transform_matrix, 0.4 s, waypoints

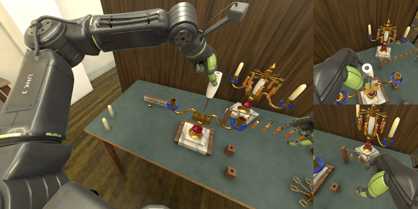R 519 -303 201, 0 50 -87, 100 0 0, 34, tips 15 13 124, 16 80 126, 6 43 74, -10 40 66, -21 39 59. L 509 -2 362, 0 -50 -87, -100 0 0, 13, tips 16 -28 124, 15 -68 125, 6 -45 63, -10 -43 56, -22 -42 51. Base. Head 24 42. Camera 99 32 572, 68 30 -67, 41 -91 0
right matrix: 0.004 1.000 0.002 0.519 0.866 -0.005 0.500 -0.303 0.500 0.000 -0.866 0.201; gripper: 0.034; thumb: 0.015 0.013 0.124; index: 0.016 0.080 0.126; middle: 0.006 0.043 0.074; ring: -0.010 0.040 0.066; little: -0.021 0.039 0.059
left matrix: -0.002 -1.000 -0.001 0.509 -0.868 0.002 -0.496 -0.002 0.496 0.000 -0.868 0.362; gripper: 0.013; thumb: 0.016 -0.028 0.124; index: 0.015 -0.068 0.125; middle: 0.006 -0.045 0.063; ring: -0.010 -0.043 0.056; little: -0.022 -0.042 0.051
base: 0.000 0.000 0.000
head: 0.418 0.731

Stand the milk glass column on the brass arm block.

right matrix: 0.004 1.000 0.002 0.519 0.866 -0.005 0.499 -0.303 0.499 0.000 -0.866 0.201; ring: -0.010 0.041 0.066
left matrix: -0.003 -1.000 0.000 0.509 -0.868 0.002 -0.496 -0.001 0.496 -0.001 -0.868 0.310; gripper: 0.000; thumb: 0.017 -0.046 0.118; index: 0.018 -0.050 0.119; middle: 0.006 -0.045 0.062; ring: -0.011 -0.042 0.056; little: -0.022 -0.042 0.050
